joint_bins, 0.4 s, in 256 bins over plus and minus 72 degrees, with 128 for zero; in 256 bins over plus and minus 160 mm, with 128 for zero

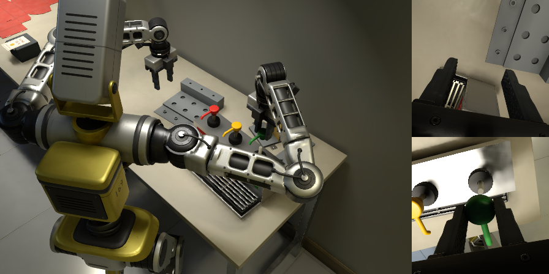R joints 103 104 -77 128 -76 112 -115, 243 -414 275, 0 0 -100, -62 -78 0, 32. L joints 103 3 -96 71 104 -89 -52, 467 -41 239, 0 0 -100, 87 -50 0, 54. Torso joints 405. Base. Camera -559 -400 1062, 68 14 -72, 19 -98 0

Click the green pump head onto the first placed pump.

127 130 126 129 126 125 127 52 128 128 128 128 128 128 128 126 128 128 128 128
